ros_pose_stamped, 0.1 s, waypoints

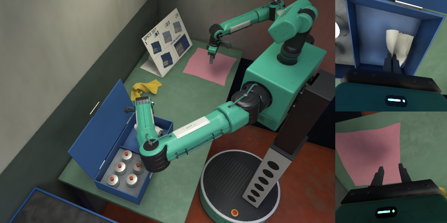R 529 -236 999, -1 0 -100, -34 94 0, 42. L 492 408 958, 1 -5 -100, 34 -94 5, 3. Base. Camera -140 946 2135, 42 -46 -78, -75 -66 -1
right_pose: {position: {x: 0.5293, y: -0.2358, z: 0.9985}, orientation: {x: 0.173, y: -0.985, z: 0.002, w: 0.003}}
right_gripper: {position: 0.0415}
left_pose: {position: {x: 0.4923, y: 0.4081, z: 0.9583}, orientation: {x: 0.984, y: 0.174, z: 0.001, w: 0.024}}
left_gripper: {position: 0.0028}
base: {forward: 0.0000, left: 0.0000, turn_left: 0.000}

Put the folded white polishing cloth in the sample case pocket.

right_pose: {position: {x: 0.5293, y: -0.2363, z: 0.9983}, orientation: {x: 0.173, y: -0.985, z: 0.001, w: 0.003}}
left_pose: {position: {x: 0.4906, y: 0.4102, z: 0.9532}, orientation: {x: 0.985, y: 0.174, z: -0.001, w: -0.001}}
left_gripper: {position: 0.0003}
